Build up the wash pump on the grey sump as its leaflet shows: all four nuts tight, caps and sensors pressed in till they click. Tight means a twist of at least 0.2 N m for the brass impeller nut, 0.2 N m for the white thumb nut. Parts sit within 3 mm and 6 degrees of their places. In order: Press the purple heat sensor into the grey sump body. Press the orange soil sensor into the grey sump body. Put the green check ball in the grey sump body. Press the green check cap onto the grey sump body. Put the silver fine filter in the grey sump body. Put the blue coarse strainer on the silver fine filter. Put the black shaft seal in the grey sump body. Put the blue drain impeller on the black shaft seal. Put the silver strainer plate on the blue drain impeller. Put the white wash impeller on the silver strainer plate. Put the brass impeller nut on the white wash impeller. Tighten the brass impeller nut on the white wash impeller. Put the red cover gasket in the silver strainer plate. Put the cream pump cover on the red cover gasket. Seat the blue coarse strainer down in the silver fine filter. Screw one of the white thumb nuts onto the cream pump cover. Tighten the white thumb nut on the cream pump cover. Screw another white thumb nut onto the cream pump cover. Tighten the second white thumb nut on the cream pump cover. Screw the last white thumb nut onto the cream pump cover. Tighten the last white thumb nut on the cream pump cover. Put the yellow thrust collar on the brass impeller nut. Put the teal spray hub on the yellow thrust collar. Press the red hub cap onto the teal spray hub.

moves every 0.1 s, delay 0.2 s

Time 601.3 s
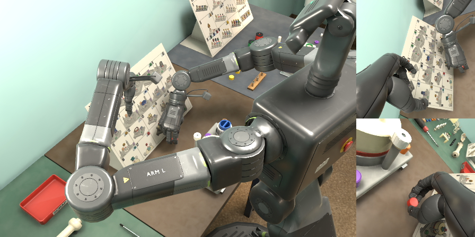C547 R501767479499600500465500406013t515533624i525561626m506561625r491541557l479540552e579695511 L468698453500600500500500400040t515491624i515415626m506457574r490460566l479461559e461667353

Rr500501499l500501499
R501497500
R501485500
R501471500e502482509
R502457500e502473513
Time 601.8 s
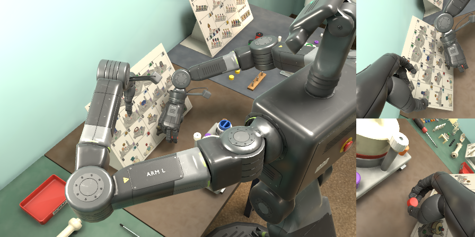C547 R501766479500600500465500406013t515533624i525561626m506561625r490542556l478542551e579694512 L468698453500600500500500400040t515491624i515415626m506457574r490460566l479461559e461667353

R503451499
R507448496
R513449491499499500500
R523458483e515476514
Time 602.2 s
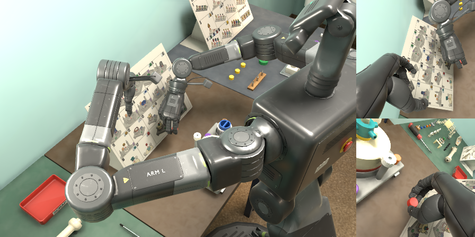C547 R501749479499600500465500406013t515533624i525561626m506561625r490542556l478542551e581683517 L468698453500600500500500400040t515491624i515415626m506457574r490460566l479461559e461667353

R532467476499500499500e518478514
R539479471498500499500e523484514
R542486469
R543492469
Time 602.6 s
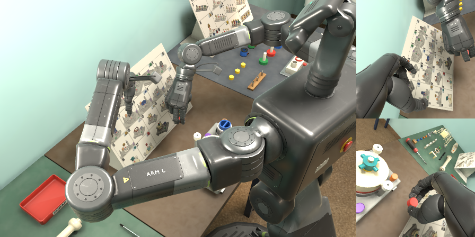C547 R511734472500600499466499406013t515533624i525561626m506561625r490542556l478542551e589674523 L468698453500600500500500400040t515491624i515415626m506457574r490460566l479461559e461667353

R541494470498500499500
R536496473e514494506
R530499478
R521506485
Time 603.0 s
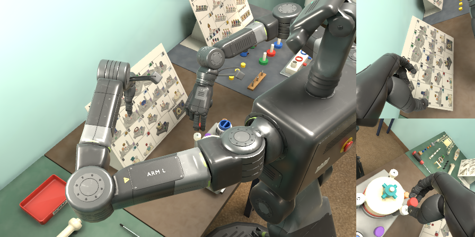C547 R527731459500600497466497406013t515533624i525561626m506561625r490542556l478542551e597672527 L468698453500600500500500400040t515491624i515415626m506457574r490460566l479461559e461667353

R511511492
R505510497
hold
Rt504523491i497485494r500501500
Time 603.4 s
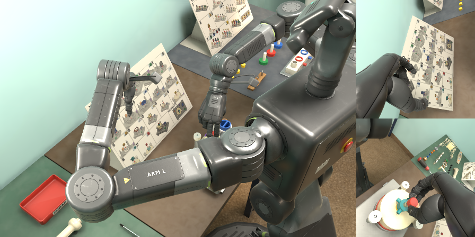C547 R534733454500600497466497406013t515533624i525561626m506561625r490542556l478542551e598673527 L468698453500600500500500400040t515491624i515415626m506457574r490460566l479461559e461667354

hold
hold
R502501500499500500500
R502503500
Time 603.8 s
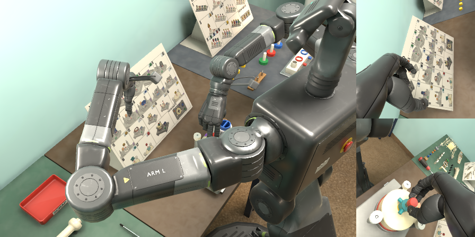C547 R534734454501600496466497406013t516533624i525561625m506561625r490543556l478542551e599673527 L468698453500600500500500400040t515491624i515415626m506457574r490460566l479461559e460667354

hold
R501501500
R501501500
R501503500
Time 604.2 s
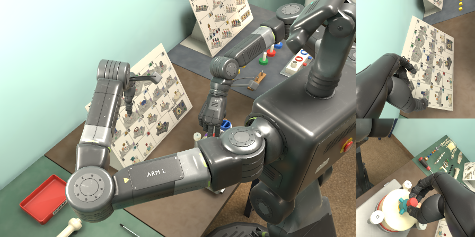C547 R535735454501600495466496406013t516533624i525561625m506560625r490543556l478542551e599674527 L468698453500600500500500400040t515491624i515415626m506457574r490460566l479461559e460667354

R501504500
R502504500
R502503500
R502503500
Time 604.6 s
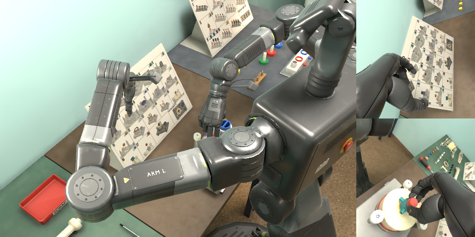C547 R534737454501600495466496406013t516533624i525561625m506561625r490543556l478542551e599675527 L468698453500600500500500400040t515491624i515415626m506457574r490460566l479461559e461667354

R501504500
R501504500
R501504500
R502504500
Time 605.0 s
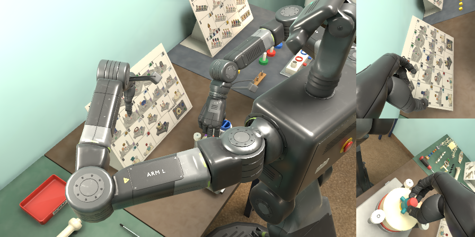C547 R534738454501600495466496406013t516533624i525561625m506560625r490543556l478542551e599676527 L468698453500600500500500400040t515491624i515415626m506457574r490460566l479461559e460667354

R502506500
R502507500
hold
Rt503525491m500490496
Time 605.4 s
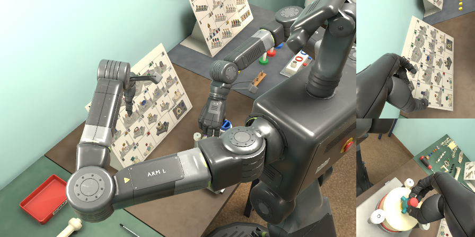C547 R534739454500600495466496406013t516533624i525560625m506560625r490543556l478542551e599676527 L468698453500600500500500400040t515491624i515415626m506457574r490460566l479461559e461667354

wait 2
R502503501
R502501501
R502498501
R502496500
hold
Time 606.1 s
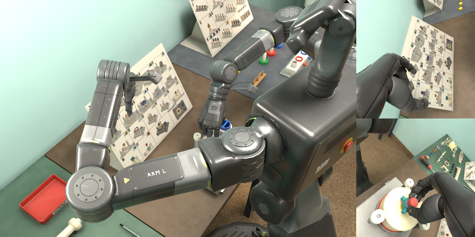C547 R534739454501600496466496406013t516533624i525561625m506561625r490543556l478542551e599676527 L468698453500600500500500400040t515491624i515415626m506457574r490460566l479461559e461667353

R502497500
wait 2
R502498500
R502499500t502518493i497489496m500492496
Rt500506498i499496499m500497499
Rt500499500i500501500m500501500
Rt500499500m500501500
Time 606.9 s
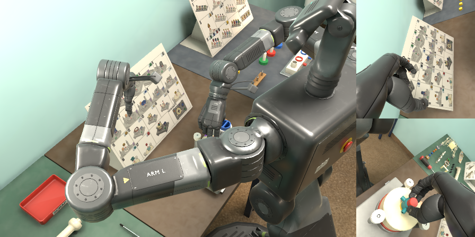C547 R534738454501600496466496406016t516531624i525563626m506562626r490543556l478542551e599676527 L468698453500600500500500400040t515491624i515415626m506457574r490460566l479461559e460667354

Rt500499500i500502500m500502500
Rt500498500i500502500m500502500
Rt500494500i500505500m500506500r500499501l500499501
Rt500494500i499506500m500507499r500498504l500500503
R501499500i499504500m500505499r500499503l500499504
Rm500502500r500499507l501497504
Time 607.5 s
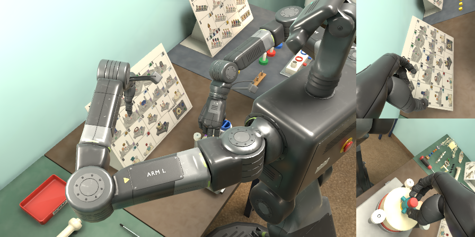C547 R535738454501600495466496406027t516526624i525568626m506568626r490542558l478541552e599676527 L468698453500600500500500400040t515491624i515415626m506457574r490460566l479461559e460667354

R501498500l501498505
R501493500t499499500m500499500e500494501
R501487500r500500502e499490501
R501482500r500500502l500500502e499488501
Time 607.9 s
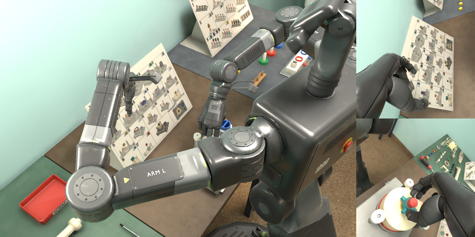C547 R535737454501600495466496406030t515525624i524569626m506570625r490541564l479539558e599675527 L468698453500600500500500400040t515491624i515415626m506457574r490460566l479461559e461667354

R502478500e500488501
R502473500e502486502
R502471500e501487501
R502474500e501488501
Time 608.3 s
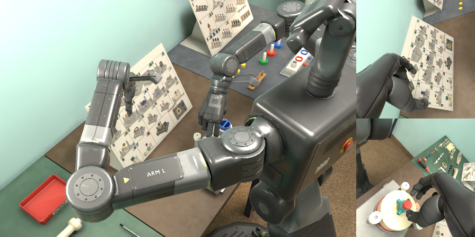C547 R535729454501600496466496406031t515524624i524569626m506569625r490541566l479539560e599670528 L468698453500600500500500400040t515491624i515415626m506457574r490460566l479461559e461667353

R502478500e501487501
R501486500
hold
hold
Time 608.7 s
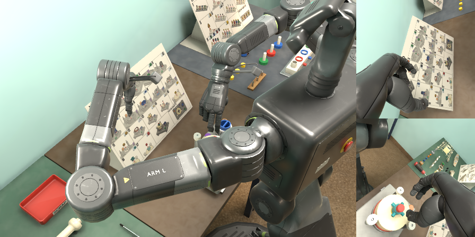C547 R535720454501600496466496406031t515524624i524569626m506569625r490541566l479539560e600665528 L468698453500600500500500400040t515491624i515415626m506457574r490460566l479461559e461667353

hold
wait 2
R507495512500506500500t500495500i500505500m500506500
R512491527500514500500t500489500i500511500m500511500
R517487541500521501500t500484500i500516500m500516500
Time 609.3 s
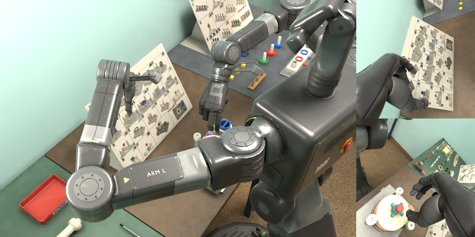C547 R535720454501600495466496406031t515524624i524570626m506570625r490541566l479539560e601665529 L468698453500600500500500400040t515491624i515415626m506457574r490460566l479461559e461667353

R520486547501523500500t500483500i500516500m500516500
R521485550501525500500e559485503
R521485550501526500500
R520484550501526500500
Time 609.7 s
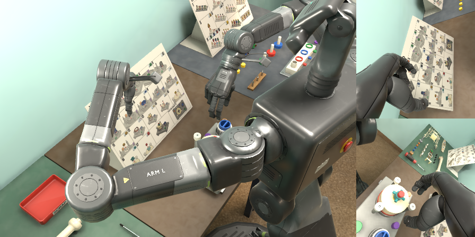C547 R541715471499600496440496420067t515506625i524588626m506588625r490541566l479539560e624661532 L468698453500600500500500400040t515491624i515415626m506457574r490460566l479461559e461667354

R520484549501525499500
R520485551501526499500 L501499500
R520485551501526499500e542495488
R520485551501526499500e537494487
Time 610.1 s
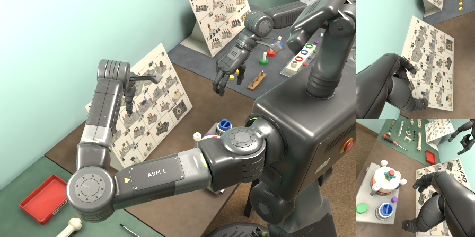C547 R549709491498600497415497447073t515502624i524590626m506591625r490541566l479539560e645658529 L468698453500600501500501400040t515491624i515415626m506457574r490460566l479461559e461667353

R520485551501525499500
R520486549501525499500
R519485547501524499500
R517487542500522499500
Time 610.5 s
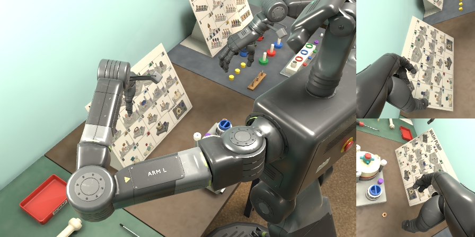C547 R557704512498600499402498480073t515502624i524590626m506591625r490541566l479539560e660657524 L468698453500600500500500400040t515491624i515415626m506457574r490460566l479461559e460667353

R514488536501519499500
R511490529501515499500
R508493521501511499500
R505496512500506500500
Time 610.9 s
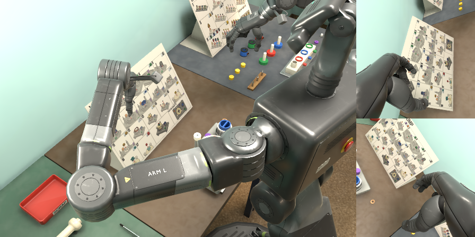C547 R563699529499600499401499510073t515502624i524590626m506591625r490541566l479539560e665657521 L469698453500600500500500400040t515491624i515415626m506457574r490460566l479461559e460667353

R502498504
hold
hold
hold
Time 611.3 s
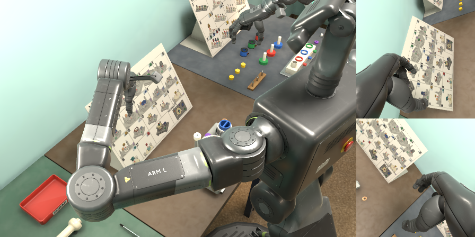C547 R565697534499600499402499518073t515502624i524590626m506591625r490541566l479539560e666657520 L468698453500600500500500400040t515491624i515415626m506457574r490460566l479461559e461667354

hold
R500499498
R499499498
hold
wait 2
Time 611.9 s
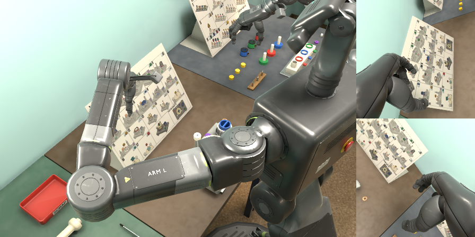C547 R565697533499600499402500518073t515502624i524590626m506591625r490541566l479539560e665657520 L468698453500600500500500400040t515491624i515415626m506457574r490460566l479461559e461667354

hold
hold
hold
hold
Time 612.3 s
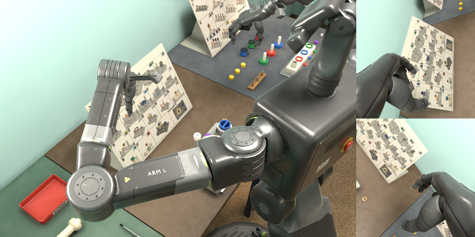C547 R564697533499600499402500518073t515502624i524590626m506591625r490541566l479539560e665657520 L468698453500600500500500400040t515491624i515415626m506457574r490460566l479461559e461667354

hold
hold
hold
hold
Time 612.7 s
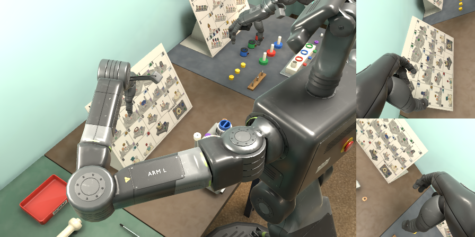C547 R564697533499600499402500518073t515502624i524590626m506591625r490541566l479539560e665657520 L468698453500600500500500400040t515491624i515415626m506457574r490460566l479461559e461667354

done
